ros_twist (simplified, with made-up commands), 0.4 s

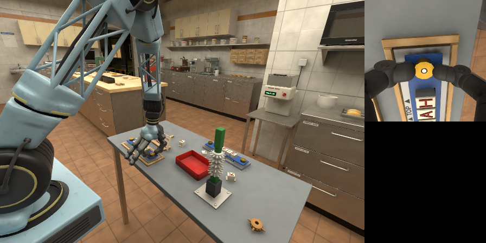R 544 84 830, -7 2 -100, -96 28 7, 21, tips 0 -25 157, 30 120 161, 0 20 159, -30 120 160. Camera 30 -464 1313, 76 53 -37, 58 -81 2

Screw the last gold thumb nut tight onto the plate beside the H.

twist: {linear: {x: 0.000, y: 0.002, z: 0.000}, angular: {x: 0.00, y: 0.00, z: -0.73}}
gripper: {position: 0.005}
thumb: {thumb_x: 0.000, thumb_y: 0.008, thumb_z: 0.000}
index: {index_x: 0.000, index_y: -0.025, index_z: 0.015}
middle: {middle_x: 0.000, middle_y: -0.008, middle_z: -0.002}
ring: {ring_x: 0.000, ring_y: -0.024, ring_z: 0.015}
